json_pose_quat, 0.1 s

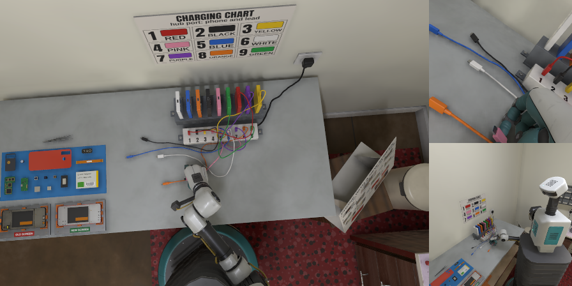R 413 -260 828, 10 16 -98, 91 -40 3, 2, tips 18 33 107, 19 56 108, 7 45 63, -10 43 56, -22 42 51. Base. Camera 283 -297 2091, 14 -10 -99, -63 -78 -1
{"arm": {"position": [0.413, -0.260, 0.828], "rotation": [0.038, -0.834, -0.545, -0.085], "gripper": 0.002, "thumb": [0.018, 0.033, 0.107], "index": [0.019, 0.056, 0.108], "middle": [0.007, 0.045, 0.063], "ring": [-0.010, 0.043, 0.056], "little": [-0.022, 0.042, 0.051]}, "base": [0.000, 0.000, 0.000]}

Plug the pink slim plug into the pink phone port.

{"arm": {"position": [0.416, -0.253, 0.823], "rotation": [0.054, -0.844, -0.522, -0.112], "gripper": 0.000, "thumb": [0.018, 0.039, 0.105], "index": [0.019, 0.050, 0.104], "little": [-0.022, 0.042, 0.050]}}
